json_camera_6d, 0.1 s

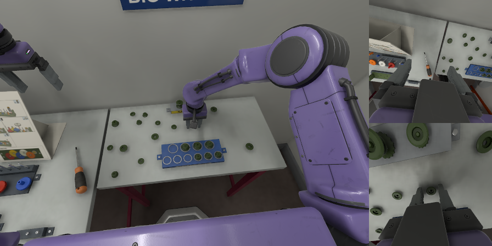R 40 7 741, 0 55 84, 99 -9 6, 40. L -431 -111 486, 0 55 84, 99 -8 6, 94. Base. Head -6 57. Camera 637, 0 -55 -84
{"right": {"position": [0.040, 0.007, 0.741], "rotation": [-0.106, -0.832, 0.545, 0.994, -0.088, 0.058], "gripper": 0.040}, "left": {"position": [-0.431, -0.111, 0.486], "rotation": [-0.100, -0.831, 0.547, 0.995, -0.083, 0.055], "gripper": 0.094}, "base": [0.000, 0.000, 0.000], "head": [-0.100, 0.988]}

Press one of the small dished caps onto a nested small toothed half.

{"right": {"position": [0.040, 0.007, 0.741], "rotation": [-0.106, -0.831, 0.545, 0.994, -0.088, 0.058], "gripper": 0.000}, "left": {"position": [-0.431, -0.111, 0.486], "rotation": [-0.100, -0.831, 0.547, 0.995, -0.083, 0.055], "gripper": 0.094}, "base": [0.000, 0.000, 0.000], "head": [-0.101, 0.988]}
